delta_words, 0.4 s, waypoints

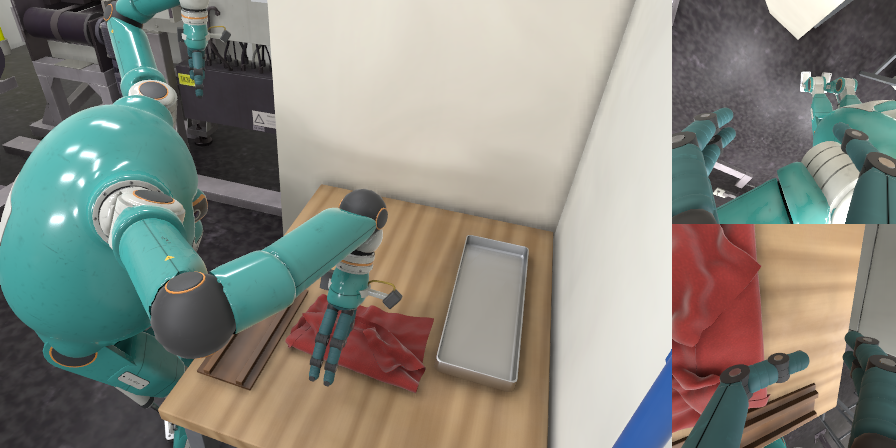R 8 652 520, -15 91 -38, -32 -41 -85, 41, tips 0 15 128, 12 72 146, -12 73 146. L -345 482 1230, -9 99 -3, 25 -1 -97, 106, tips 0 62 145, 12 -61 146, -12 -61 146. Base. Camera 1583, 1 60 80, 100 -1 0

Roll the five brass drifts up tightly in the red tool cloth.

R right 1 down 28 away 2 tipaway 0 open 7t500500501i500507498m500506499 L right 0 tipaway 0 open 1t500501500i500501500m500499501 B500500500
